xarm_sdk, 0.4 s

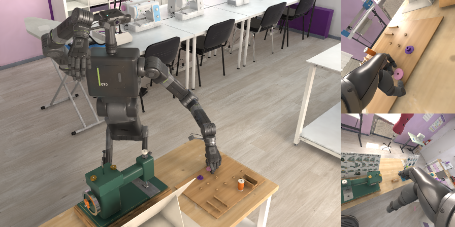R 502 8 668, 0 0 -100, 100 0 0, 96, tips 15 -12 123, 21 106 124, 4 106 125, -13 107 122, -28 104 102. L 310 555 4, 0 0 -100, -96 -27 0, 28, tips 16 -17 107, 16 -77 107, 6 -43 74, -10 -40 66, -21 -39 60. Base. Camera 1805 440 1280, -85 -5 -52, -6 100 -1
right.set_servo_cartesian([502.1, 8.3, 667.5, -179.8, -0.3, 89.7])
right.set_gripper_position(850)
right.move_thumb(15.0, -12.1, 123.1)
right.move_index(21.1, 105.6, 124.2)
right.move_middle(4.0, 106.3, 125.3)
right.move_ring(-12.5, 106.7, 121.6)
right.move_little(-28.1, 104.4, 102.2)
left.set_servo_cartesian([310.1, 555.3, 4.2, -179.8, -0.1, -74.2])
left.set_gripper_position(249)
left.move_thumb(16.3, -16.9, 106.6)
left.move_index(16.5, -77.0, 107.2)
left.move_middle(6.0, -43.2, 74.0)
left.move_ring(-9.8, -40.1, 65.9)
left.move_little(-21.4, -38.9, 59.5)
base.move(0.0, 0.0, 0.0)

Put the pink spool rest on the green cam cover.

right.set_servo_cartesian([502.5, 8.7, 667.4, -179.7, -0.3, 89.7])
right.move_thumb(14.9, -12.0, 123.1)
left.set_servo_cartesian([309.8, 555.5, 3.3, -179.8, -0.1, -74.2])
left.set_gripper_position(178)
left.move_thumb(16.3, -21.9, 106.6)
left.move_index(16.9, -70.2, 107.5)
left.move_middle(5.9, -43.2, 74.1)
left.move_ring(-9.9, -40.3, 65.6)
left.move_little(-20.8, -38.9, 58.8)
base.move(0.1, -0.1, 0.0)
